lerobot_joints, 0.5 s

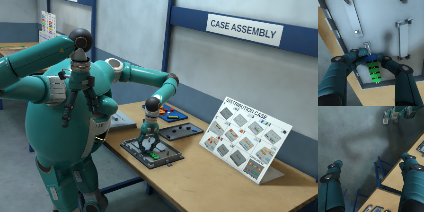R joints 119 110 -70 113 122 -115 -53, 298 -400 381, 1 0 -100, 0 100 0, 126, tips 0 -75 146, 12 74 147, -12 74 147. L joints 79 54 -75 128 -103 84 133, 329 118 36, -2 -1 -100, 73 68 -2, 21, tips 0 20 145, 12 -15 145, -12 -22 147. Torso joints 468. Base. Camera 856 -1189 780, -33 88 -34, 92 38 9
{"right_j1.pos": 118.7, "right_j2.pos": 109.7, "right_j3.pos": -69.9, "right_j4.pos": 113.0, "right_j5.pos": 122.0, "right_j6.pos": -114.7, "right_j7.pos": -53.2, "right_grip.pos": 100, "right_thumb_x.pos": 0.0, "right_thumb_y.pos": -74.9, "right_thumb_z.pos": 145.6, "right_index_x.pos": 11.5, "right_index_y.pos": 73.7, "right_index_z.pos": 146.7, "right_middle_x.pos": -11.5, "right_middle_y.pos": 73.7, "right_middle_z.pos": 146.7, "left_j1.pos": 78.9, "left_j2.pos": 54.3, "left_j3.pos": -75.4, "left_j4.pos": 127.6, "left_j5.pos": -102.7, "left_j6.pos": 83.7, "left_j7.pos": 132.9, "left_grip.pos": 17, "left_thumb_x.pos": 0.0, "left_thumb_y.pos": 20.2, "left_thumb_z.pos": 145.1, "left_index_x.pos": 11.5, "left_index_y.pos": -14.6, "left_index_z.pos": 145.0, "left_middle_x.pos": -11.5, "left_middle_y.pos": -22.0, "left_middle_z.pos": 146.7, "t1.pos": 468.2, "forward.pos": 0.0, "left.pos": 0.0, "turn_left.pos": 0.0}

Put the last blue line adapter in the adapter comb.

{"right_j1.pos": 118.8, "right_j2.pos": 109.7, "right_j3.pos": -69.8, "right_j4.pos": 113.1, "right_j5.pos": 122.0, "right_j6.pos": -114.8, "right_j7.pos": -53.0, "right_grip.pos": 100, "right_thumb_x.pos": 0.0, "right_thumb_y.pos": -74.9, "right_thumb_z.pos": 145.6, "right_index_x.pos": 11.5, "right_index_y.pos": 73.6, "right_index_z.pos": 146.8, "right_middle_x.pos": -11.5, "right_middle_y.pos": 73.6, "right_middle_z.pos": 146.8, "left_j1.pos": 79.7, "left_j2.pos": 61.7, "left_j3.pos": -72.4, "left_j4.pos": 129.1, "left_j5.pos": -97.8, "left_j6.pos": 83.9, "left_j7.pos": 125.5, "left_grip.pos": 24, "left_thumb_x.pos": 0.0, "left_thumb_y.pos": 24.3, "left_thumb_z.pos": 145.1, "left_index_x.pos": 11.5, "left_index_y.pos": -21.8, "left_index_z.pos": 146.0, "left_middle_x.pos": -11.5, "left_middle_y.pos": -24.0, "left_middle_z.pos": 146.6, "t1.pos": 468.3, "forward.pos": 0.0, "left.pos": 0.0, "turn_left.pos": 0.0}
